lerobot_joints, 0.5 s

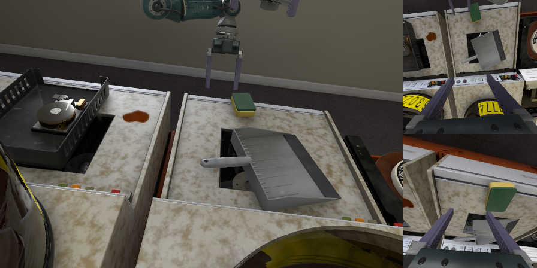R joints 5 29 -114 120 -34 -98 102, 55 -77 87, 47 5 -88, -10 99 0, 79. L joints 93 -13 -62 58 77 -115 69, 344 -56 410, 0 0 -100, 0 100 0, 80. Torso joints 806. Camera 797 -133 521, -75 1 -66, -7 99 10
{"right_j1.pos": 5.3, "right_j2.pos": 29.0, "right_j3.pos": -113.9, "right_j4.pos": 120.5, "right_j5.pos": -33.8, "right_j6.pos": -98.4, "right_j7.pos": 102.5, "right_grip.pos": 98, "left_j1.pos": 92.7, "left_j2.pos": -12.7, "left_j3.pos": -61.8, "left_j4.pos": 58.4, "left_j5.pos": 77.0, "left_j6.pos": -114.8, "left_j7.pos": 68.9, "left_grip.pos": 100, "t1.pos": 806.5}

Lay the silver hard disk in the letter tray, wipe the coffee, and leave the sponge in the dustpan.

{"right_j1.pos": -2.7, "right_j2.pos": 9.2, "right_j3.pos": -113.8, "right_j4.pos": 100.4, "right_j5.pos": -37.3, "right_j6.pos": -100.8, "right_j7.pos": 102.1, "right_grip.pos": 98, "left_j1.pos": 92.6, "left_j2.pos": -12.6, "left_j3.pos": -61.8, "left_j4.pos": 58.5, "left_j5.pos": 77.0, "left_j6.pos": -114.7, "left_j7.pos": 68.9, "left_grip.pos": 100, "t1.pos": 806.1}
